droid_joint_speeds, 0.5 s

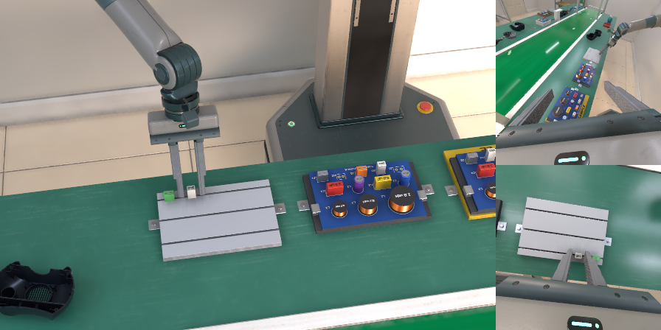R joints 60 84 -82 114 -115 55 38, 517 -522 36, 34 0 -94, -1 -100 0, 30. L joints 43 46 -14 119 -80 85 -1, 547 189 312, 19 -79 -58, -86 -42 29, 128. Torso joints 667. Base. Camera 1511 -536 1306, -63 8 -77, 15 99 -2

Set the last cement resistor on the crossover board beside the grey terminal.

[0.00, 0.00, 0.00, -0.01, 0.00, 0.00, 0.00, 1.00, 0.00, 0.00, 0.00, 0.00, 0.00, 0.00, 0.00, 0.00, 0.000, 0.000, 0.000, 0.000]
